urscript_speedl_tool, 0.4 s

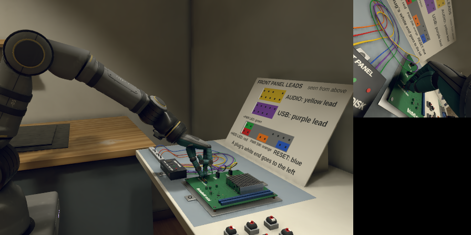R 66 294 692, 17 94 -31, 98 -12 18, 0, tips 11 34 105, 14 45 106, 5 37 56. Base. Camera 1108, 0 20 98, 100 2 0

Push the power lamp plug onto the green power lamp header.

speedl(in_tool([-0.002, 0.000, 0.001, 0.17, 0.64, 0.12]), a=5)
rq_move(255)
set_thumb([0.000, 0.000, 0.000])
set_index([0.000, 0.000, 0.000])
set_middle([0.000, 0.000, 0.000])
set_base([0.000, 0.000, 0.000])
